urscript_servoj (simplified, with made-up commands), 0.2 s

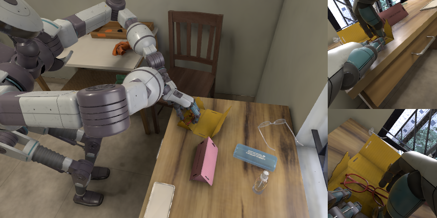R joints 138 16 -121 109 50 -88 123, 756 13 781, 18 -15 -97, 90 -37 22, 47, tips 21 24 153, 30 92 154, 6 92 155. L joints 125 65 -116 119 74 -17 19, 650 159 724, 1 -30 -95, -72 66 -21, 34, tips 73 -128 91, 37 -178 119, 5 -187 128. Torso joints 292. Base. Camera 766 -667 1548, -12 69 -71, 99 8 -10
right: servoj([2.4164, 0.2835, -2.1052, 1.9010, 0.8696, -1.5387, 2.1416])
right: rq_move(154)
right: set_thumb([0.021, 0.024, 0.153])
right: set_index([0.030, 0.092, 0.154])
right: set_middle([0.006, 0.092, 0.155])
left: servoj([2.1874, 1.1404, -2.0184, 2.0743, 1.2884, -0.2977, 0.3340])
left: rq_move(182)
left: set_thumb([0.073, -0.128, 0.091])
left: set_index([0.037, -0.178, 0.119])
left: set_middle([0.005, -0.187, 0.128])
set_torso([0.292])
set_base([0.000, 0.000, 0.0000])

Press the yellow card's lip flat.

right: servoj([2.4109, 0.2781, -2.1129, 1.8978, 0.8588, -1.5420, 2.1491])
right: rq_move(149)
right: set_thumb([0.023, 0.022, 0.153])
right: set_index([0.030, 0.092, 0.155])
right: set_middle([0.006, 0.091, 0.155])
left: servoj([2.1923, 1.1360, -2.0199, 2.0693, 1.3046, -0.3018, 0.3243])
left: rq_move(181)
left: set_thumb([0.072, -0.128, 0.091])
left: set_index([0.037, -0.177, 0.119])
left: set_middle([0.006, -0.189, 0.126])
set_base([0.000, 0.000, 0.0003])
